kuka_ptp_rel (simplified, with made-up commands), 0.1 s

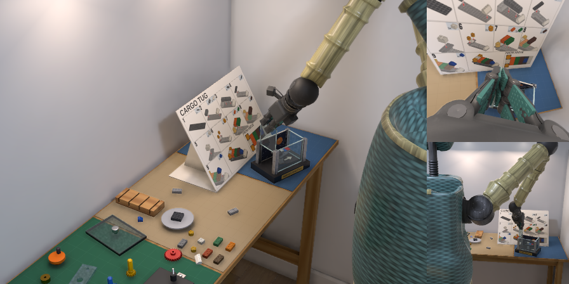R joints 149 39 -3 132 34 39 -52, 650 -438 195, 59 -23 -77, -35 -94 1, 2. Torso joints 704. Base. Camera -68 1049 1116, 45 -73 -52, -85 -53 0

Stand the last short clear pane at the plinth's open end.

PTP_REL {A1 -1.84, A2 1.00, A3 0.77, A4 -0.39, A5 -1.32, A6 1.04, A7 0.44}
GRIP(0.0)
SET_torso({t1 -0.9})
